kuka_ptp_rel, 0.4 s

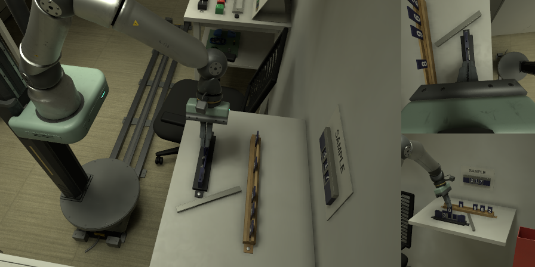R joints 23 32 25 95 -42 62 -70, 580 -135 105, 1 -40 -92, -100 -1 0, 3. Torso joints 525. Base. Camera 650 -625 785, -10 60 -79, 99 17 0

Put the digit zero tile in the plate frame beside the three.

PTP_REL {A1 -0.41, A2 1.22, A3 -0.63, A4 0.50, A5 -0.85, A6 -1.42, A7 1.10}
GRIP(0.0)
